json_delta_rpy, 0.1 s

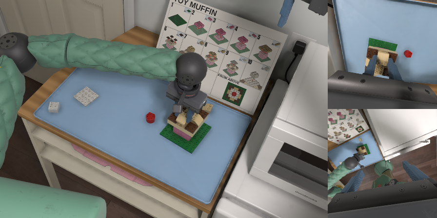R 519 -429 581, 0 0 -100, -48 -88 0, 110. L 605 -204 129, 0 0 -100, 42 91 0, 31. Camera -105 -216 1079, 60 6 -79, 17 -98 5

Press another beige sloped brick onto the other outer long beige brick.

{"left": {"position": {"x": 0.5, "y": -0.2, "z": -3.6}, "grip": 0.18}}
